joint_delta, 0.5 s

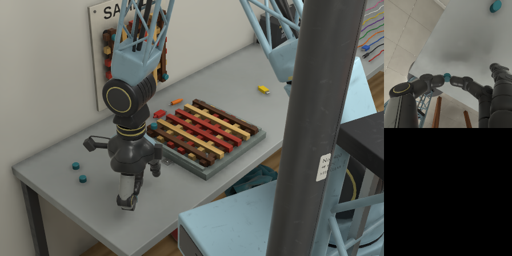R joints -22 30 6 136 -11 13 74, 450 203 894, 0 1 -100, 80 -60 0, 10, tips 0 -19 158, 30 102 173, 0 14 160, -30 102 173. Torso joints 558. Camera -377 513 1676, 73 -40 -56, -47 -88 2

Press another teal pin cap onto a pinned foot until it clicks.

R569456469509578533547490t500503499i500498501m500495498r500499500
